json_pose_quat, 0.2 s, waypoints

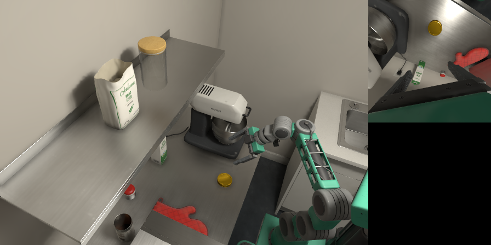R 411 -162 289, 62 9 -78, -51 80 -32, 110. Camera 273 683 1265, 31 -65 -70, -90 -44 1
{"arm": {"position": [0.411, -0.162, 0.289], "rotation": [0.328, -0.311, 0.890, -0.066], "gripper": 0.110}}

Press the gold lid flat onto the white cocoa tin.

{"arm": {"position": [0.413, -0.167, 0.268], "rotation": [0.345, -0.132, 0.929, 0.030]}}
